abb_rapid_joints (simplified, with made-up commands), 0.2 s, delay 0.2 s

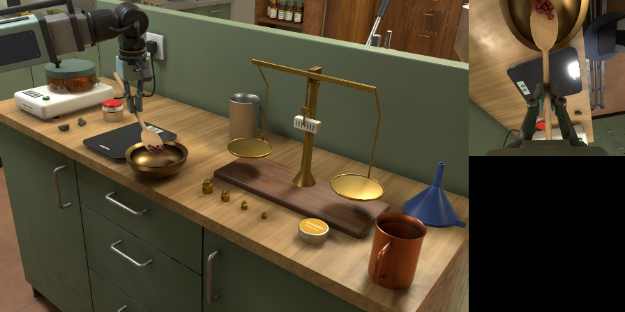R joints 24 98 44 6 6 -98 -96, 522 -186 132, 5 9 -99, -95 30 -2, 10. Torso joints 655. Base. Camera -241 -1130 567, 71 56 -43, 63 -77 3
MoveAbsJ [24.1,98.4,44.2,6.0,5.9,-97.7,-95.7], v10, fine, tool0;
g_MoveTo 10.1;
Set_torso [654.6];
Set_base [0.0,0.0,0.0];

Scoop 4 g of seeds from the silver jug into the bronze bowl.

MoveAbsJ [36.6,99.1,58.3,20.6,26.6,-105.5,-102.9], v300, fine, tool0;
g_MoveTo 0.0;
Set_base [0.0,0.2,0.0];
